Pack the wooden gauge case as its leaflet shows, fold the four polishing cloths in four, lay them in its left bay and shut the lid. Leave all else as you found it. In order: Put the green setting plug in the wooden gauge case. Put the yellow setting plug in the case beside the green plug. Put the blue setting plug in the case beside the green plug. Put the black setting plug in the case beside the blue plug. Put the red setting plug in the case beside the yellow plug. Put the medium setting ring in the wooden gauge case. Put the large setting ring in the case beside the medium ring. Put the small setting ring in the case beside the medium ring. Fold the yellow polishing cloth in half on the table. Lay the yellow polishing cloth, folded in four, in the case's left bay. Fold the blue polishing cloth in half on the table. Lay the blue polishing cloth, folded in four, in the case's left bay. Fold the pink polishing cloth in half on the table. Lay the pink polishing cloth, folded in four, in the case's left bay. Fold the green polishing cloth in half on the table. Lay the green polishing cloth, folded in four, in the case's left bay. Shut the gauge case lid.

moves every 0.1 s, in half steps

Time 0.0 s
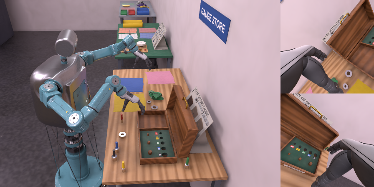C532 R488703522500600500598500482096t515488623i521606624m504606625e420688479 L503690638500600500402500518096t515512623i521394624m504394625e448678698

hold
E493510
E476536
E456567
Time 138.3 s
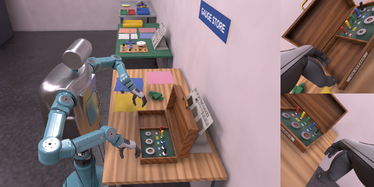C532 R484744474500600501599500514061t515509625i524585626m507585626e401684427 L497751608500600501402500521042t515482624i524424626m507425626e449697683

B491526506
B487535508
B484542509
B482548510
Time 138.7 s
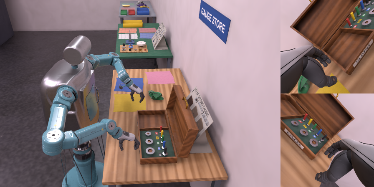C532 R482743491500600501599500516061t515509625i524585626m507585626e400684443 L493751625500600501402500519042t515482624i524424626m507425626e442697699

B481553512
B479558513
B477561514
B476563514
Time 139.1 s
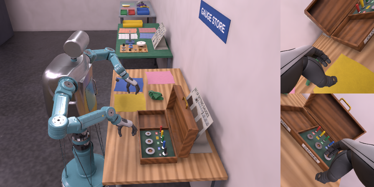C532 R478743521500600501598500520061t515509625i524585626m507585626e398684469 L483751656500600500401500515042t515482624i524424626m507425626e430697727

B477563514
B477563514
B477561514
L500500500 B478558513
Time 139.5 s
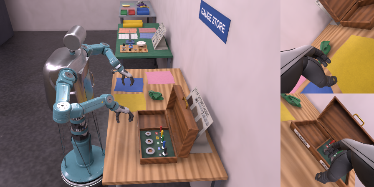C532 R472743554500600500597500524061t515509625i524585626m507585626e395684498 L471752688500600500401500511042t515482624i524424626m507425626e415697757

B480554512
B482548511
B485542509
B488535508
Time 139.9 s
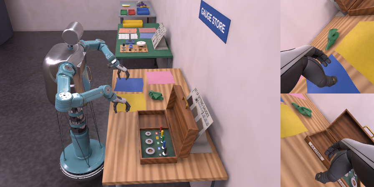C532 R466743580500600500596500528061t515509625i524585626m507585626e391684521 L461751714500600500400500508042t515482624i524424626m507425626e402697781

B490527506
B493518504
B497509502
hold
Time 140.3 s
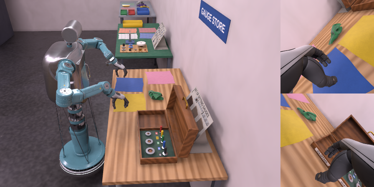C532 R463743590500600500596499529061t515509625i524585626m507585626e389684530 L456751724500600500400500506042t515482624i524424626m507425626e397697790

hold
hold
hold
hold
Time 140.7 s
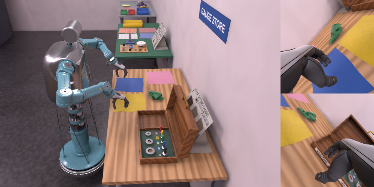C532 R463743589500600501596499529061t515509625i524585626m507585626e389684530 L457751723500600500400500506042t515482624i524424626m507425626e397697790

hold
hold
R513508517500502500500t500505500i500495500m500494500 L513506491t500499501i500501500m500501500
R526516534500504500500t500510500i500490500m500490500 L529512480500498500500
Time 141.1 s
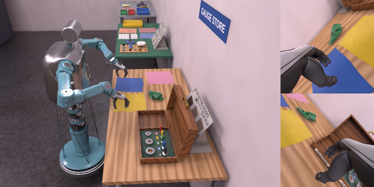C532 R465744591500600501596499528056t515511625i524582626m507582626e391685530 L458752722500600500400500506041t515482624i524425626m507425626e398698789

R541528552500508500500t500504500i500499500m500498499 L548520469500496500500t500499500
R550534563500510500500i500499500m500498500 L558524461500496500500
R554536569500510500500t500503500i500496500m500497500 L561524457500496500500
R556536569500510500500t500504499i500495499m500496499 L563524458500496500500
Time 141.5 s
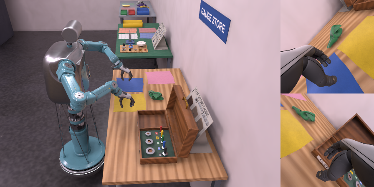C532 R476751604500600501598500521046t515516625i524577626m507577626e406696538 L470757714499600500400499503040t515481624i524425626m507426626e409704781

R556536569500510500500t500510499i499493499m499494499 L562524460500496498500
R554536569500510500500t500502500i500498500m500498500 L562526460500496498500
R554534569500510498500t500503500i500497500m500498500 L561526457498496500500e545514445
R554536569500510498500t500498500i500501500m500501500e558532575 L563524458498496500500e543510442
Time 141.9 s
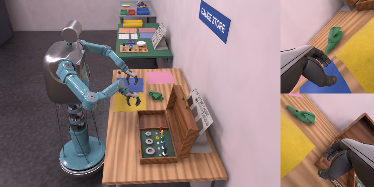C532 R486758617500600501599500515038t515521624i524573625m506574625e420706552 L482762706499600500400499500040t515481624i524425626m507426626e418708769

R556536569500510500500i500501500 L563524458500494498500e540512438
R556536569500510500500 L561528457e536514436
R554540567498510498500 L556534463500496498500
R551546561500510498500 L550540471
